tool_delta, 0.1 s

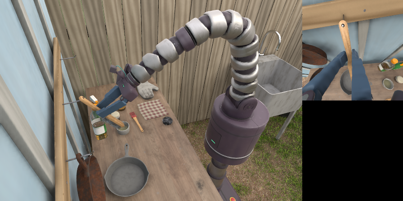R -222 594 627, -76 60 -26, -34 -2 94, 20. Camera 1967, 0 65 76, 100 0 0

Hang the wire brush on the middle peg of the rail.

R499500509499507501480
